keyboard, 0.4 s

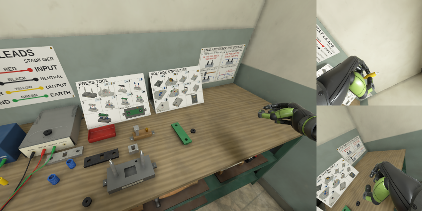R 372 285 360, -50 50 71, 82 1 57, 13, tips 17 27 106, 17 67 108, 7 43 74, -10 41 66, -22 39 60. L -408 -172 170, 80 -27 53, 55 0 -83, 2, tips 18 -34 106, 19 -57 108, 7 -45 63, -10 -43 56, -22 -41 51. Base. Camera 601, 0 59 81, 100 0 0

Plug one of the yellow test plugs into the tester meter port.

R> x1 L> x1
